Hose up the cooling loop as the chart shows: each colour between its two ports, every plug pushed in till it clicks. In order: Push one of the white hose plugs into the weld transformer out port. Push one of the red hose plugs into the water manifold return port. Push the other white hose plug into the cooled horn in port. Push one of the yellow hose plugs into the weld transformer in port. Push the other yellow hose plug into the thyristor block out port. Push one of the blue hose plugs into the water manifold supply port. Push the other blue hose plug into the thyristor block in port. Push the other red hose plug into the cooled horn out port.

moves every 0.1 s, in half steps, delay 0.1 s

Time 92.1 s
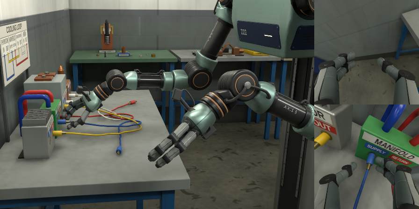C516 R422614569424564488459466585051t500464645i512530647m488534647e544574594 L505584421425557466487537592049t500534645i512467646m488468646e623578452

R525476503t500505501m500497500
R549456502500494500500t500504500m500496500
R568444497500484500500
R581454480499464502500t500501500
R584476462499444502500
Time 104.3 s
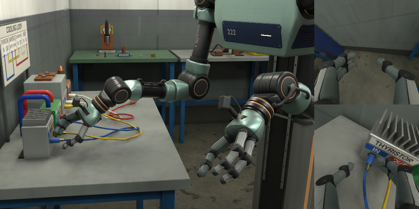C516 R429613523425564482452467581055t500463645i512532647m488539647e539580577 L532584405438557446461537584049t500534645i512467646m488468646e636578469

R554442517513492499500
R547452534532480495500t500501500
R531470547549466491500
R515488560562454486500m500499500
R509498568567450483500
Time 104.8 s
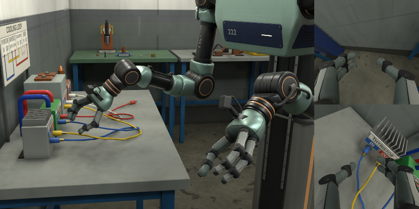C516 R440603531431571486437450559049t500466646i512532647m488533647e543581582 L533584405438557446461537584049t500534645i512467646m488468646e636578469

R509500575567448483500
R511498580566444481500
R514498583561444477500
R514498589560442474500
R514500594558442473500
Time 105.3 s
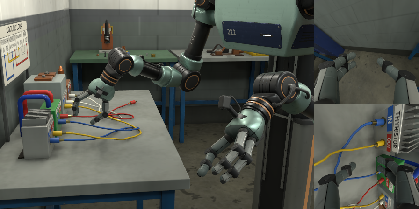C516 R443603551448585502415448490049t500466646i512532647m488533647e532577597 L532584405438557446461537584049t500534645i512467646m488468646e636578469

R515500598557440471500
R518500602553440465500
R519500604552440462500
R518500606548438461500
R520500611546438456500
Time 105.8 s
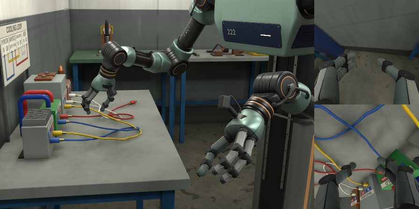C516 R447604578467592523430492429049t500466646i512532647m488533647e523565618 L532584405438557446461537584049t500534645i512467646m488468646e636578469

R520500611540440453500
R521500614537440450500
R521500614534440447500
R521500614531442443500
R523502617528442440500
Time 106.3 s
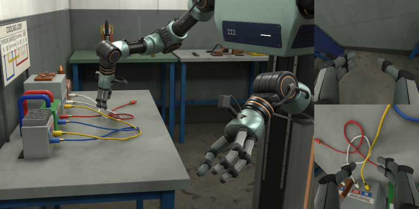C516 R453604608490590542485541410049t500466646i512532647m488533647e516545636 L532584405438557446461537584049t500534645i512467646m488468646e636578469

R524502613522444440500
R526500614517446436500
R526500614514448432500
R527502612509448428500
R526502607504450426500
